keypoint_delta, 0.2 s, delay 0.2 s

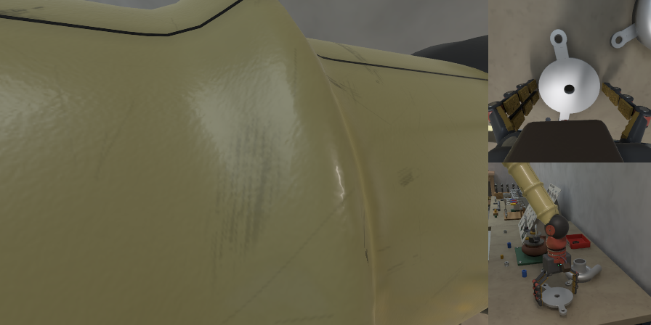R 375 657 154, 0 100 0, 28 0 96, 132. Base. Camera 672, 7 78 63, 100 -9 0

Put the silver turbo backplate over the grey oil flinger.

R500501499512502543489500461 B500500500
